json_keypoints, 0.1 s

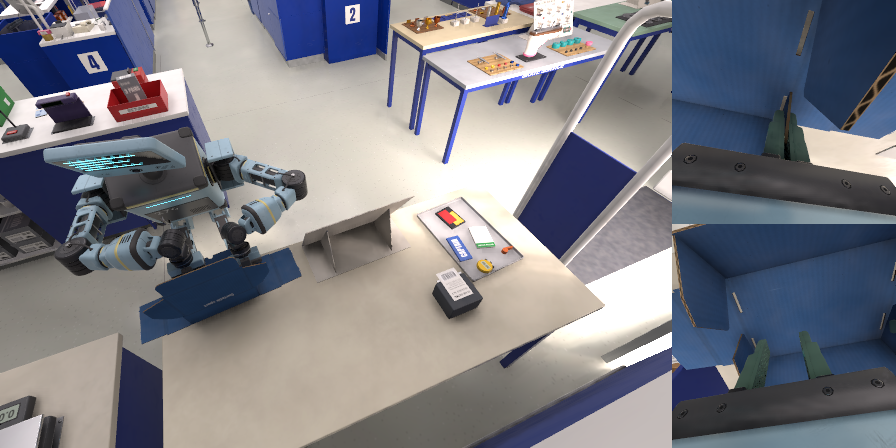R 526 44 99, 11 1 -99, -10 100 -1, 38. L 555 228 41, 41 3 -91, -8 100 0, 3. Base. Camera 1247 353 1065, -62 20 -76, 36 93 -5
{"right": {"points": [512.9, 43.1, 217.8, 529.2, 14.9, 98.7, 523.4, 72.7, 98.4]}, "left": {"points": [505.4, 224.4, 150.6, 554.1, 239.3, 41.4, 555.8, 216.6, 41.4]}, "base": [0.0, 0.0, 0.000]}

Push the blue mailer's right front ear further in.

{"right": {"points": [503.4, 6.3, 246.2, 510.0, -6.5, 126.4, 507.5, 18.7, 126.3]}, "left": {"points": [507.0, 224.8, 146.3, 554.7, 240.4, 36.5, 556.5, 215.3, 36.7]}, "base": [0.0, 0.2, 0.000]}
